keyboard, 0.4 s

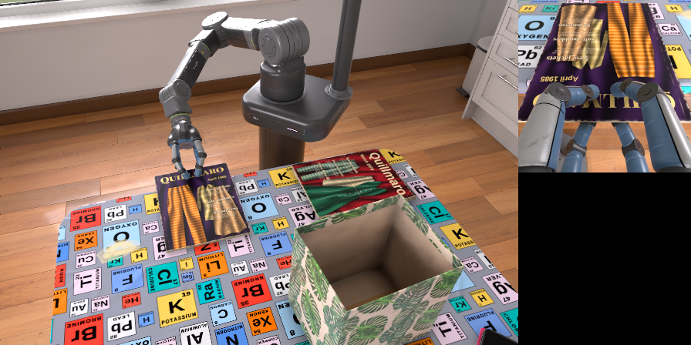R -191 814 881, 23 56 -79, -79 59 18, 17, tips 0 -21 146, 23 -1 147, -1 12 147, -13 0 147. Camera 817, 0 67 74, 100 0 0

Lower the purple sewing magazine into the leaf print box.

> x17 thumb 0 24 -16 index -28 2 -18 middle 1 -32 -29 ring 32 -1 -29
